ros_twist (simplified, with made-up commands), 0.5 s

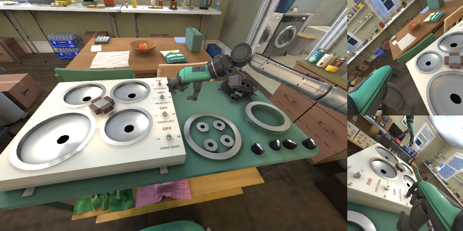R 549 -113 905, 12 26 -96, 28 92 28, 26, tips 16 18 107, 16 73 108, 6 44 74, -10 40 66, -21 39 60. L 517 380 1024, 0 0 -100, -100 0 0, 96, tips 15 12 123, 21 -106 124, 4 -106 125, -13 -107 122, -28 -104 102. Base. Head -10 33. Camera 192 -15 1195, 67 -14 -73, -17 -98 4

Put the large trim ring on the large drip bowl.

right_twist: {linear: {x: -0.110, y: -0.197, z: -0.071}, angular: {x: -0.26, y: 0.08, z: 0.17}}
right_gripper: {position: 0.021}
right_thumb: {thumb_x: 0.000, thumb_y: 0.006, thumb_z: -0.001}
right_index: {index_x: 0.001, index_y: -0.006, index_z: 0.000}
right_middle: {middle_x: 0.000, middle_y: -0.002, middle_z: 0.000}
right_ring: {ring_x: 0.000, ring_y: 0.000, ring_z: 0.000}
right_little: {little_x: -0.001, little_y: 0.000, little_z: -0.002}
left_twist: {linear: {x: 0.000, y: 0.000, z: 0.000}, angular: {x: 0.00, y: 0.00, z: 0.00}}
left_gripper: {position: 0.096}
left_thumb: {thumb_x: 0.000, thumb_y: 0.000, thumb_z: 0.000}
left_index: {index_x: 0.000, index_y: 0.000, index_z: 0.000}
left_middle: {middle_x: 0.000, middle_y: 0.000, middle_z: 0.000}
left_ring: {ring_x: 0.000, ring_y: 0.000, ring_z: 0.000}
left_little: {little_x: 0.000, little_y: 0.000, little_z: 0.000}
cmd_vel: {linear: {x: 0.000, y: 0.000}, angular: {z: 0.000}}
head: {pan: 0.00, tilt: 0.00}
